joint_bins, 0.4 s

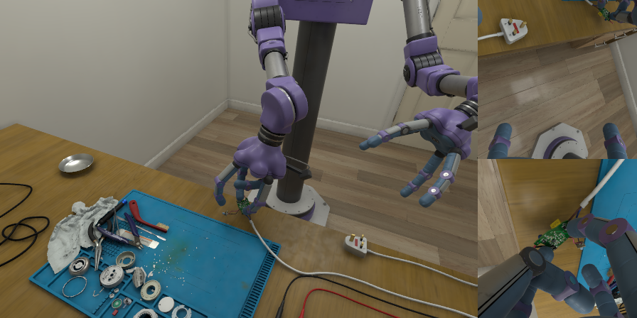R joints 54 -16 27 0 -91 101, 770 -118 789, 17 -26 -95, 53 -79 31, 5, tips 0 35 121, 29 0 183, 0 60 179, -20 0 181. L joints 22 18 83 91 -99 146, 688 220 901, 35 -67 -66, 26 -60 75, 195, tips 0 110 179, 110 0 179, 0 -110 179, -110 0 179. Camera 1282 -14 1297, -79 -19 -59, -24 97 2

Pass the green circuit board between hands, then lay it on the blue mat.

136 121 111 137 123 158 7 128 128 128 128 128 128 128 128 128 128 128 128 120 137 133 142 144 128 255 128 128 128 128 128 128 128 128 128 128 128 128
